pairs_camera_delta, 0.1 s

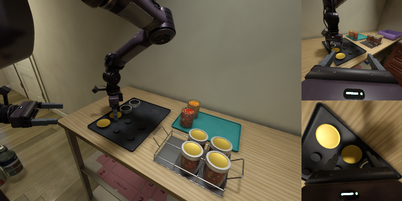R -193 70 792, -3 88 48, -23 -47 85, 88. L -365 49 559, 92 2 38, 33 46 -82, 100. Base. Camera 476, 3 -88 -48

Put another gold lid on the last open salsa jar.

R: position x=+0 y=+0 z=+0 rotation rx=+0.0 ry=-0.1 rz=-0.1 grip=-23 | L: position x=+0 y=+0 z=+0 rotation rx=+0.1 ry=+0.0 rz=+0.0 | base forward=+0 left=+0 turn_left=+0.0
